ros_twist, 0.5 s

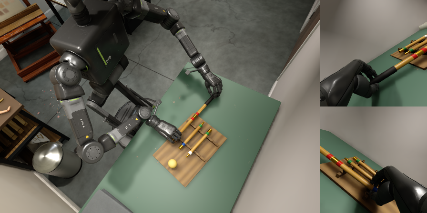R 439 -156 827, 43 1 -90, 90 -15 42, 12, tips 10 32 123, 21 61 125, 4 59 125, -10 52 118, -28 59 109. L 541 158 819, 37 -39 -84, -79 34 -50, 14, tips 14 -33 124, 22 -63 127, 3 -61 126, -12 -48 116, -28 -55 110. Base. Camera 607 -460 1860, -28 37 -89, 90 42 -11

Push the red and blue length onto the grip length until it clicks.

right_twist: {linear: {x: 0.003, y: -0.004, z: 0.019}, angular: {x: -0.01, y: 0.00, z: 0.00}}
right_gripper: {position: 0.000}
right_thumb: {thumb_x: -0.003, thumb_y: -0.007, thumb_z: 0.003}
right_index: {index_x: 0.000, index_y: 0.000, index_z: 0.000}
right_middle: {middle_x: 0.000, middle_y: 0.000, middle_z: 0.000}
right_ring: {ring_x: 0.000, ring_y: 0.000, ring_z: 0.000}
right_little: {little_x: 0.000, little_y: 0.000, little_z: 0.000}
left_twist: {linear: {x: 0.001, y: -0.001, z: -0.003}, angular: {x: 0.00, y: 0.00, z: 0.00}}
left_gripper: {position: 0.000}
left_thumb: {thumb_x: 0.000, thumb_y: 0.000, thumb_z: 0.000}
left_index: {index_x: 0.000, index_y: 0.000, index_z: 0.000}
left_middle: {middle_x: 0.000, middle_y: 0.000, middle_z: 0.000}
left_ring: {ring_x: 0.000, ring_y: 0.000, ring_z: 0.000}
left_little: {little_x: 0.000, little_y: 0.000, little_z: 0.000}
cmd_vel: {linear: {x: 0.000, y: 0.000}, angular: {z: 0.003}}
